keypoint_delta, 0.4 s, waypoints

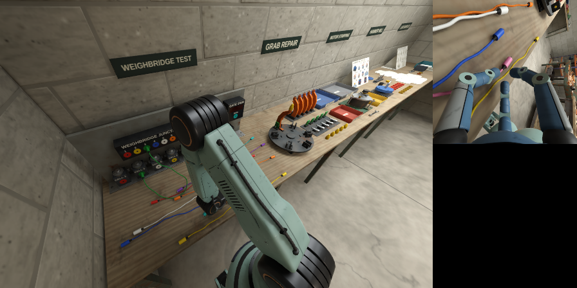R 140 679 362, 67 58 47, 73 -40 -56, 21, tips 0 -19 147, 16 9 147, -16 9 147. Base. Camera 1567, 0 69 72, 100 0 0

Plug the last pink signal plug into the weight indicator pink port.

R517498516t500500500i500500500m500500500 B500500500
